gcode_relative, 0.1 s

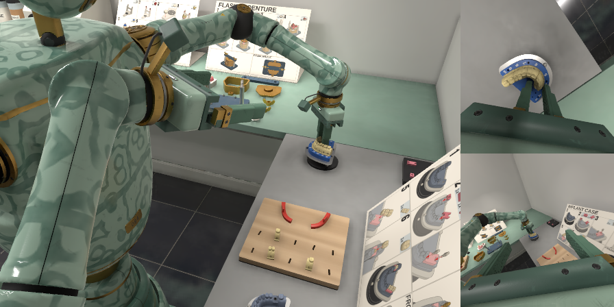R 370 -1 1287, 43 85 -29, 88 -47 -7, 110. L 478 504 922, 1 -1 -100, -55 83 -1, 22. Base. Camera 548 -469 1533, -29 76 -58, 94 35 0

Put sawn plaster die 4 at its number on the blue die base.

T2 G91 G1 X0.2 Y-0.9 Z4.2 A0.0 B0.0 C0.0 S30.1
